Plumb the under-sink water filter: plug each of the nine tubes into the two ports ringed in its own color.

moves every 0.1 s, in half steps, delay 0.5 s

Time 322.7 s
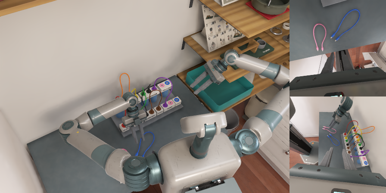C551 R571788496439577481469499595039e687746470 L496845442527584453587500549029e410793422

hold
L499498494
hold
hold
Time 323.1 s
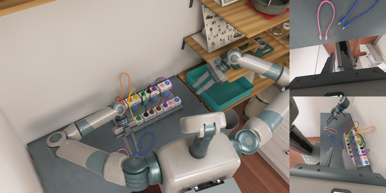C551 R572787495439577481469500595039e689746469 L489844426534578447585499553029e401792408

hold
hold
R500498498
R500498500
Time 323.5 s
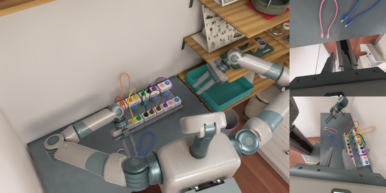C551 R572787496439577481469500595039e688746469 L488844425534577446585500553029e400792406

R500498502
hold
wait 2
B500501499
B497508490
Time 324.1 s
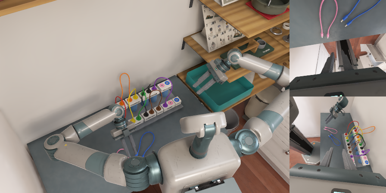C551 R573787496439577481469500595039e688746469 L488844425534577446585500553029e400792406

B492522475
B487536459
R490494487 B484547448
B482552443
B483550444
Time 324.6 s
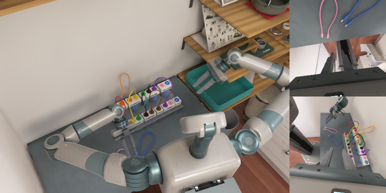C551 R573787496439577481470500595039e688746467 L488844425533577446585500552029e400792407

B486543451
B490531464
B495516481
L506498501
